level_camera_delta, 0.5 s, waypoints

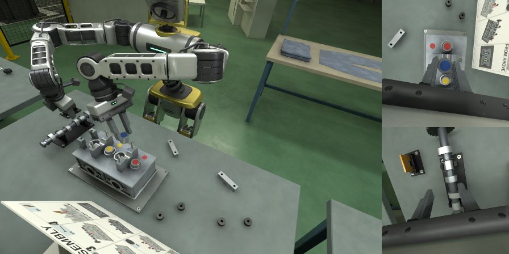R -461 561 648, -10 94 34, 87 24 -43, 49. L -169 453 442, 28 94 -21, -60 0 -80, 28. Base. Camera 681, 6 68 73, 100 -9 0

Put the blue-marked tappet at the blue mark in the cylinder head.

R500500500500500500500 L472575499500500501472 B500500500
